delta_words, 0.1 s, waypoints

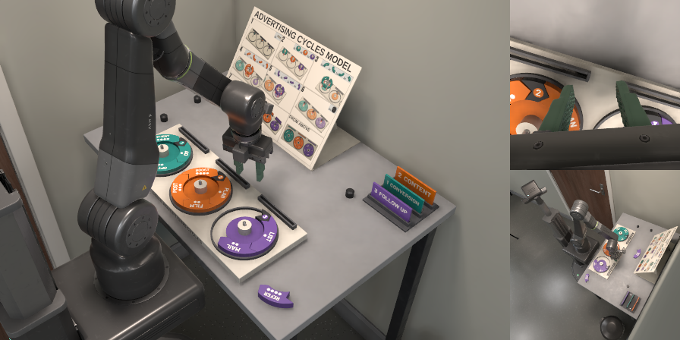R -16 954 1019, 4 100 7, 88 0 -47, 46. Base. Camera 1040, 0 68 73, 100 0 0

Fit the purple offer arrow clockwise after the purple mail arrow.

R right 5 away 69 tipnear 1 cw 40 tipleft 1 B500500500
